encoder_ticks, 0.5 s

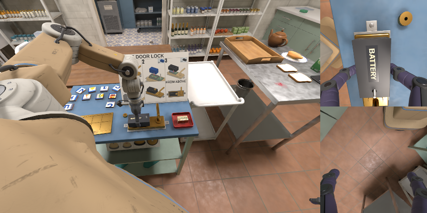R joints 35 3 19 79 -20 -115 -88, 458 -364 946, 0 0 -100, 0 100 0, 126, tips 0 -74 146, 0 74 147. L joints 92 64 -120 109 -62 -8 -1, 306 416 914, 0 0 -100, 69 73 0, 51, tips 0 34 145, 0 -34 146. Torso joints 607. Base. Head 42 48. Camera 72 53 1477, 50 45 -74, 67 -74 0
2449,2079,2260,2949,1817,742,1043,126,0,-74,146,0,74,147,3100,2778,679,3289,1337,1956,2039,51,0,34,145,0,-34,146,607,0,0,2048,2527,2593

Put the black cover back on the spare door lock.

2449,2079,2261,2950,1816,741,1043,126,0,-74,146,0,74,147,3117,2787,686,3305,1315,1961,2048,62,0,40,146,0,-40,146,608,0,0,2048,2527,2593
